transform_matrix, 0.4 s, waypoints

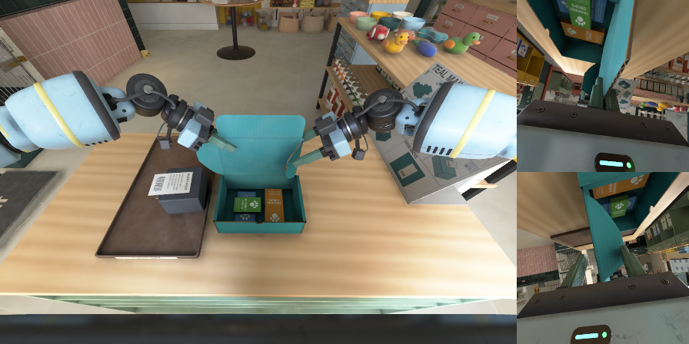R 557 -97 182, -2 82 -57, -100 -2 0, 60. L 567 70 196, 0 -76 -65, 100 -1 1, 3. Base. Head 0 50. Camera 197 0 537, 64 0 -77, 0 -100 0
right matrix: 0.009 -1.000 -0.020 0.557 -0.573 -0.022 0.819 -0.097 -0.819 0.004 -0.573 0.182; gripper: 0.060
left matrix: 0.012 1.000 0.002 0.567 0.654 -0.006 -0.756 0.070 -0.756 0.010 -0.654 0.196; gripper: 0.003
base: 0.000 0.000 0.000
head: 0.000 0.879

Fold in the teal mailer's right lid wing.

right matrix: 0.008 -1.000 -0.020 0.562 -0.553 -0.021 0.833 -0.084 -0.833 0.004 -0.553 0.181
left matrix: 0.012 1.000 0.003 0.567 0.656 -0.005 -0.755 0.069 -0.755 0.011 -0.656 0.195; gripper: 0.000
head: 0.002 0.879
